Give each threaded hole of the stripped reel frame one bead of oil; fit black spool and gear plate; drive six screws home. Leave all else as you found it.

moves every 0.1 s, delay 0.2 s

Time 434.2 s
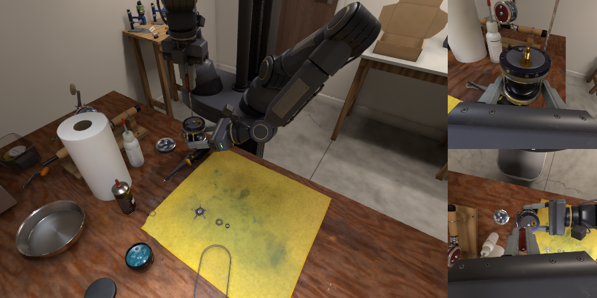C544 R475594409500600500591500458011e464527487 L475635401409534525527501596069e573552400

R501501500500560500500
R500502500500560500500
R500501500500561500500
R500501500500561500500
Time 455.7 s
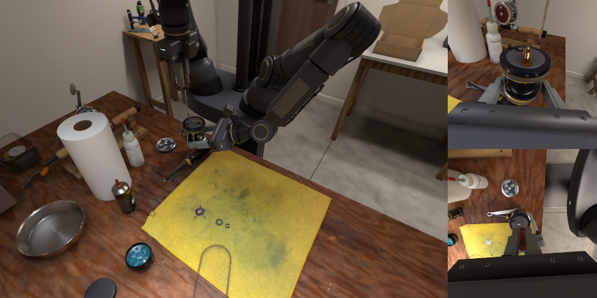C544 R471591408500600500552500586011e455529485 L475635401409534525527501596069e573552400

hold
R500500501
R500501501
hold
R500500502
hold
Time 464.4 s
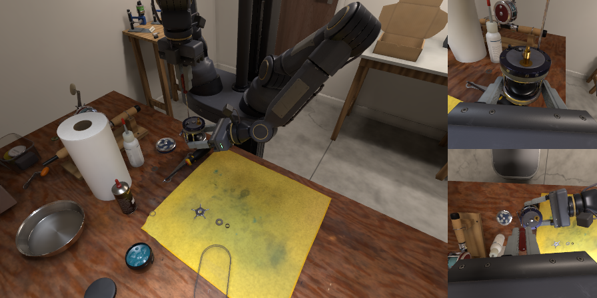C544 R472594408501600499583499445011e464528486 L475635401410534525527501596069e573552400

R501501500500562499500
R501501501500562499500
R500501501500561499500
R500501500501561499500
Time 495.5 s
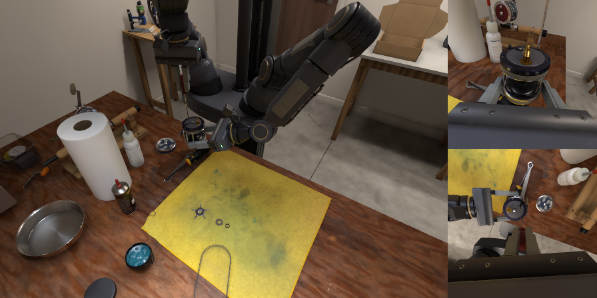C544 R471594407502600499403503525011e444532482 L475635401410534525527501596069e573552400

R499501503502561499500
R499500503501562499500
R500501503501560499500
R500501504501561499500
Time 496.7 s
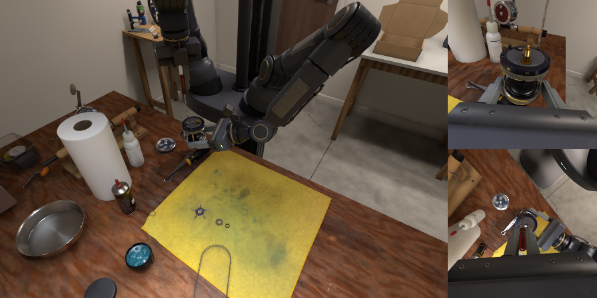C544 R471594408502600499598498520011e460528487 L475635401410534525527501596069e573552400

R502501501501562499500
R502501501501560499500
R502501500501561499500e520502498
R501501500501560499500
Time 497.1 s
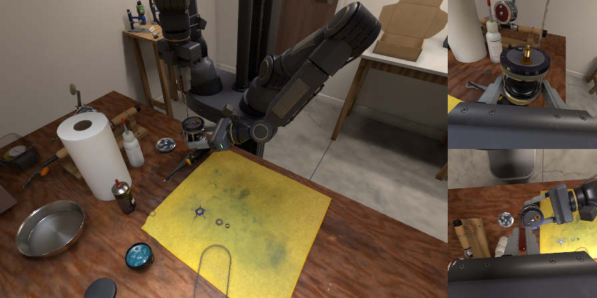C544 R471594408502600499577498436011e466527487 L475635401410534525527501596069e573552400

R501501500501560499500
R500501500501561499500
R500501500501561499500
R500501500501561499500
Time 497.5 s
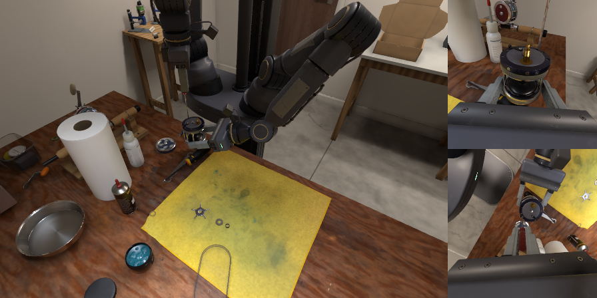C544 R472595408502600499498499400011e473528486 L475635401410534525527501596069e573552400

R500501500501560499500e522506496
R499501500501562499500
R499500501501557500500
R499497501500537500500
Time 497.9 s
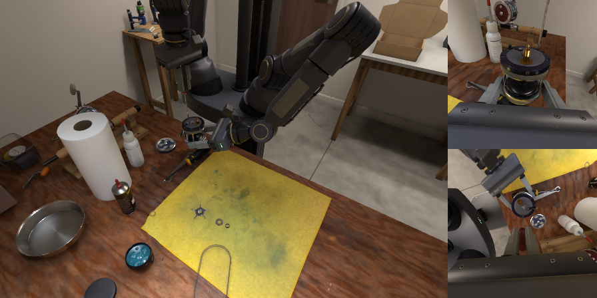C544 R471595407502600499420501440011e481530485 L475635401410534525527501596069e573552400

R500494502500509500500
R500495502499478500500
R501498502499453500500
R501499502499443500500
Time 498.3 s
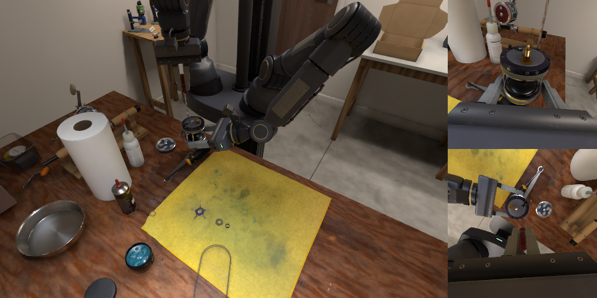C544 R471593407502600499401502487011e486531484 L475634402409534525527501596069e573552400

R501499503498441500500
R501499503498441500500
R500499504499440501500
R500499503499440500500e485498501
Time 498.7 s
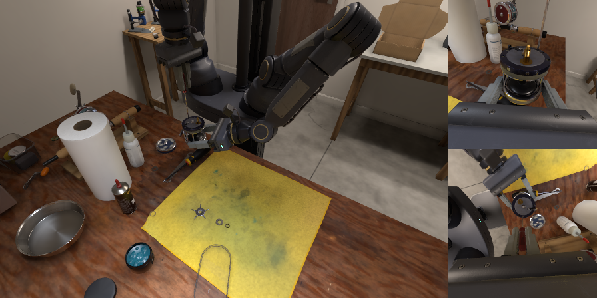C544 R472593407502600499439501421011e478529486 L475635401409534525527501596069e573552400

R500499503499441500500
R499499503498441500500
R499499503498440500500
R498500503499440500500
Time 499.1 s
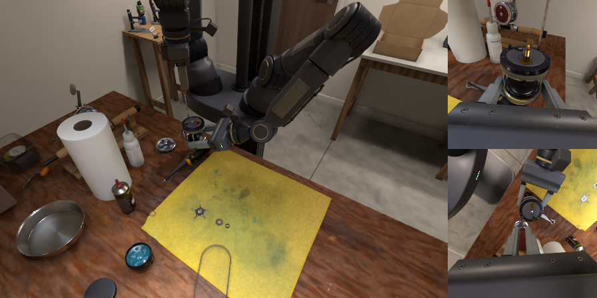C544 R472593408502600499523499403011e471528487 L475635401409534525527501596069e573552400

R498499503499441501500
R498499502499440501500
R498499502498441501500
R498499501498440500500e489501499
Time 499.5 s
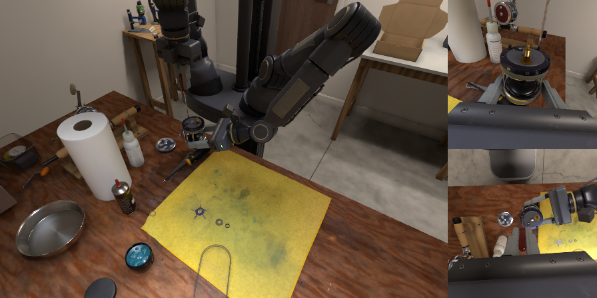C544 R471593408502600499591497458011e463527487 L475635401409534525527501596069e573552400

R498499501499440500500
R499500501499439501500
R499500500498440501500
R499499500498440500500
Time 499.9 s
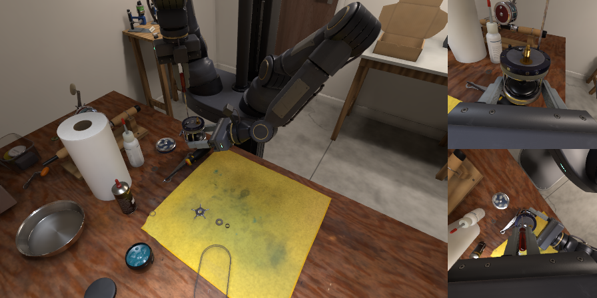C544 R471593408503600499590498544011e458528486 L475635401409534525527501596069e573552400

R499499500498440500500
R499499500498441501500
R500499500498441501500
R501500500499439501500
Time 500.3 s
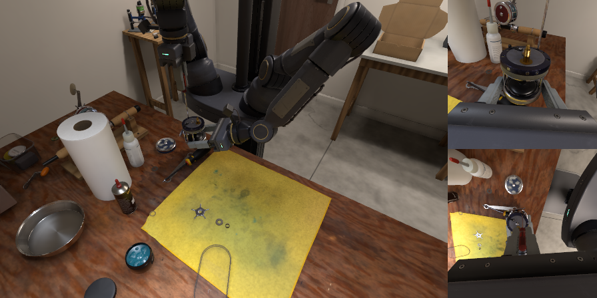C544 R470593408503600499521500598011e452529485 L475635401409534525527501596069e573552400

R501500501499440501500e492504495
R501499501499440500500
R501499501498440500500
R501500501498441500500
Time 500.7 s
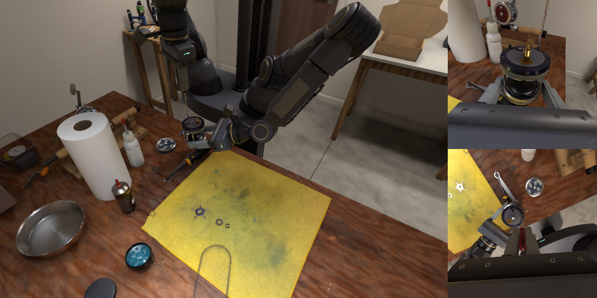C544 R471593407502600499437502578011e448531483 L475635401409534525527501596069e573552400

R501499501499444500500
R501499501499464500500
R500499502499487500500
R500499502
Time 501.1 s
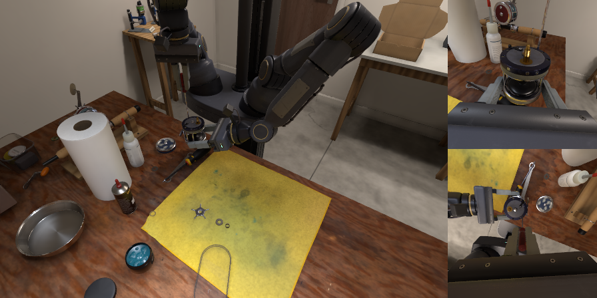C544 R471593407503600499400503501011e443533481 L475635401409534525527501596069e573552400

hold
hold
R500503502
R500506502500504500500
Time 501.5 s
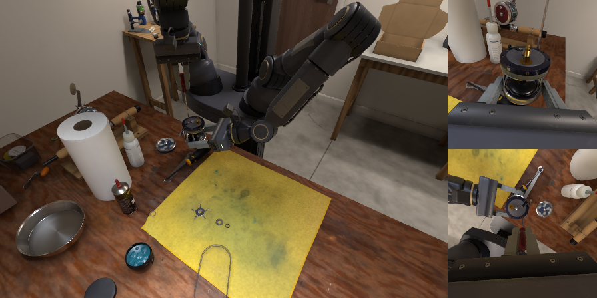C544 R471593407503600499401502490011e442533481 L475635401409534525527501596069e573552400

R499505502501523500500
R499502502501543500500
R499501502501553500500
R499501502501555499500e513495503
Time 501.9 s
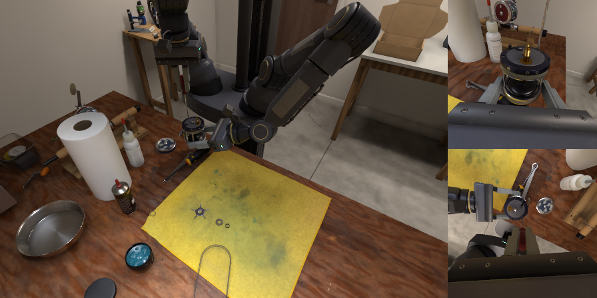C544 R471595407502600499401503513011e443533481 L475635401410534525527501596069e573552400

R498501502501556499500
R499501503501556499500
R499501503501556499500
R500501503502556499500
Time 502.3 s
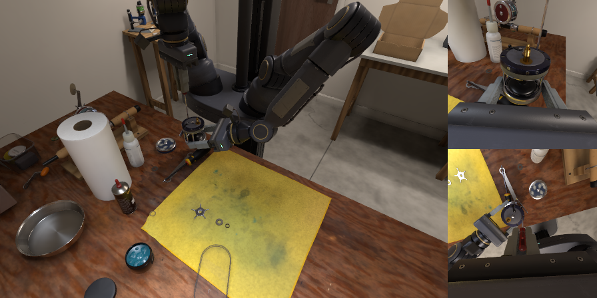C544 R470595407502600499441502581011e448531483 L475635401410534525527501596069e573552400

R500501503502556499500
R500501504502556499500
R501501504501556499500
R501501504501555499500
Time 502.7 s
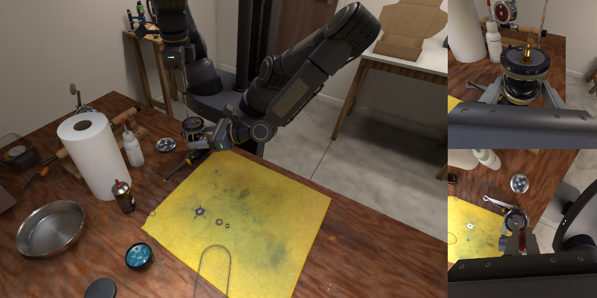C544 R470595407502600499519501598011e452530485 L475635401410534525527501596069e573552400

R501501503502556499500e515497501
R501501503502556499500
R502501502502555500500
R502501502502556499500
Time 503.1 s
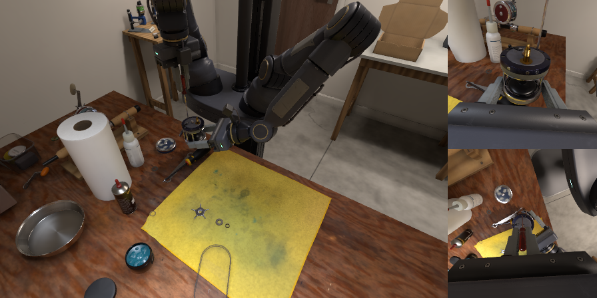C544 R470595408502600499585499553011e456528486 L475635402410534525527501596069e573552400

R502501502501556499500
R501500502501553499500
R501497502501533500500
R500494502501512500500
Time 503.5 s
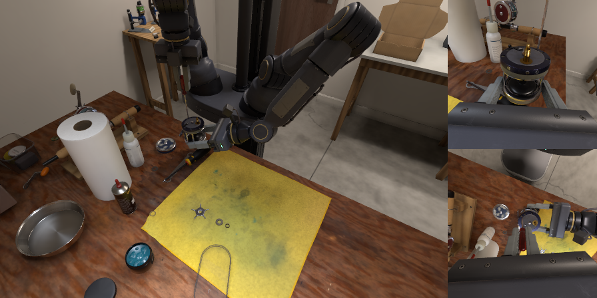C544 R471595408502600499597498474011e462527487 L475635401410534525527501596069e573552400

R500495502
hold
hold
R497495502499487498500
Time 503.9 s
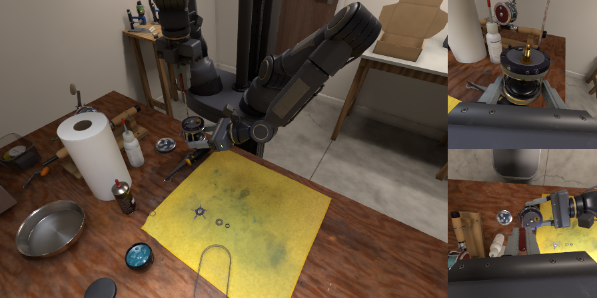C544 R471593408502600499590498456011e464527487 L475634401409534525527501596069e573552400

R495492503498473496500
R494491501497468497500
R496492497498468499500
R496495488498467501500
